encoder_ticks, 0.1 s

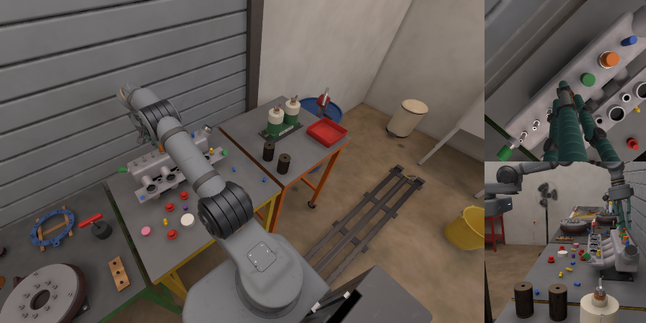R joints -2 -1 64 44 -29 71 -14, 783 -12 1030, 21 -13 -97, 0 -99 13, 27. Torso joints 885. Base. Camera 1 121 1716, 52 -40 -76, -61 -79 0
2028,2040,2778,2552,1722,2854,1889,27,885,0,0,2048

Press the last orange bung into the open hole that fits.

2029,2041,2791,2543,1724,2850,1890,1,885,0,0,2048
